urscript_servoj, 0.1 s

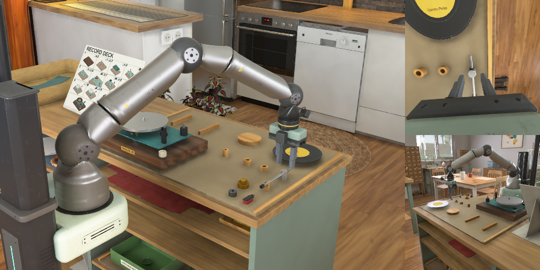R joints 17 52 -16 69 14 60 -34, 626 -279 74, 0 0 -100, 0 -100 0, 38. Torso joints 508. Base. Camera -681 -1052 784, 70 60 -38, 66 -75 1
servoj([0.2895, 0.9104, -0.2776, 1.2090, 0.2471, 1.0542, -0.5870])
rq_move(167)
set_torso([0.508])
set_base([0.000, 0.000, 0.0000])

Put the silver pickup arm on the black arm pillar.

servoj([0.2925, 0.9337, -0.2710, 1.2182, 0.2507, 1.0221, -0.5900])
